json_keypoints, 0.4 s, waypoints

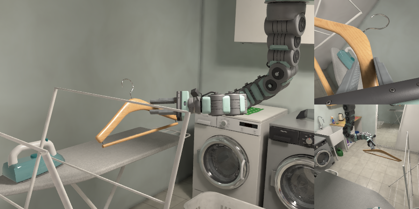R 669 84 1201, 97 -23 -7, -8 -60 80, 33. Base. Camera 780 1461 1498, -9 -97 -20, -100 9 1
{"arm": {"points": [551.9, 111.4, 1209.5, 670.7, 100.0, 1180.2, 666.4, 68.7, 1222.2]}, "base": [0.0, 0.0, 0.000]}

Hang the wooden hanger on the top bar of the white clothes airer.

{"arm": {"points": [595.7, 260.7, 1184.1, 712.3, 240.8, 1206.8, 705.9, 233.6, 1224.3]}, "base": [0.1, -0.2, 0.000]}
